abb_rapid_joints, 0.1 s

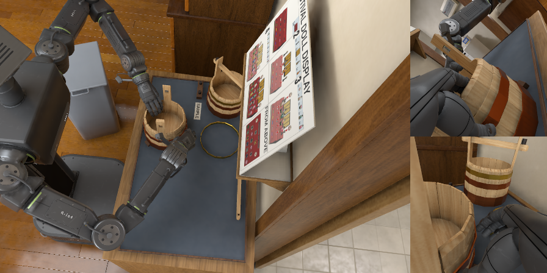R joints 60 21 -69 90 77 -52 26, 499 93 89, -36 41 -84, 74 67 1, 58, tips 13 4 104, 18 75 105, 4 75 105, -11 75 102, -23 77 91. L joints 75 90 -102 136 90 -13 -30, 380 194 95, 28 -27 -92, -44 81 -38, 35, tips 12 -16 104, 17 -63 105, 4 -63 105, -11 -63 102, -23 -65 92. Torso joints 618. Base. Camera 571 -463 1183, 2 46 -89, 99 8 6
T_ROB_R: MoveAbsJ [60.5,21.2,-69.0,89.8,77.4,-51.7,26.4], vmax, fine, tool0;
T_ROB_R: g_MoveTo 58.4;
T_ROB_R: Set_thumb [12.8,3.8,104.4];
T_ROB_R: Set_index [18.1,75.1,105.2];
T_ROB_R: Set_middle [3.5,74.6,105.3];
T_ROB_R: Set_ring [-10.7,75.3,102.4];
T_ROB_R: Set_little [-23.0,76.7,91.1];
T_ROB_L: MoveAbsJ [75.4,89.7,-102.4,136.1,90.0,-13.2,-30.0], vmax, fine, tool0;
T_ROB_L: g_MoveTo 34.6;
T_ROB_L: Set_thumb [12.4,-15.8,104.2];
T_ROB_L: Set_index [17.3,-62.9,105.0];
T_ROB_L: Set_middle [3.8,-63.1,105.1];
T_ROB_L: Set_ring [-10.7,-63.1,102.2];
T_ROB_L: Set_little [-23.5,-65.0,91.9];
Set_torso [618.4];
Set_base [0.0,0.0,0.0];

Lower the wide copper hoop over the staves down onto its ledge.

T_ROB_R: MoveAbsJ [60.6,21.6,-68.4,88.5,78.9,-52.0,24.3], vmax, fine, tool0;
T_ROB_R: g_MoveTo 65.1;
T_ROB_R: Set_thumb [13.9,0.6,104.4];
T_ROB_R: Set_index [18.0,77.9,105.9];
T_ROB_R: Set_middle [3.5,77.1,105.3];
T_ROB_R: Set_ring [-10.7,78.5,102.4];
T_ROB_R: Set_little [-23.0,79.1,90.3];
T_ROB_L: MoveAbsJ [76.2,91.0,-101.5,137.0,92.0,-14.6,-31.0], vmax, fine, tool0;
T_ROB_L: g_MoveTo 41.6;
T_ROB_L: Set_thumb [12.4,-11.8,104.2];
T_ROB_L: Set_index [18.1,-66.7,104.9];
T_ROB_L: Set_middle [3.8,-66.2,105.1];
T_ROB_L: Set_ring [-10.7,-67.0,102.2];
T_ROB_L: Set_little [-23.4,-68.0,91.9];
Set_base [-0.2,0.1,0.0];
